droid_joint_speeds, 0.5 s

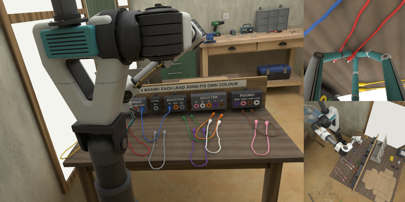R joints 84 7 -128 107 57 -44 -17, 427 153 12, 8 24 -97, -69 71 12, 9, tips 0 -14 198, 8 6 198, -4 7 196. Torso joints 482. Base. Camera -497 -338 616, 87 29 -40, 27 -96 -11

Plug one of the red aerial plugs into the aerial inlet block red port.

[0.14, -0.09, 0.15, 0.09, 0.14, -0.21, 0.21, 1.00, 0.000, -0.010, 0.004, 0.017, 0.005, 0.007, -0.024, 0.003, 0.010, 0.000, 0.000, 0.000, 0.000]
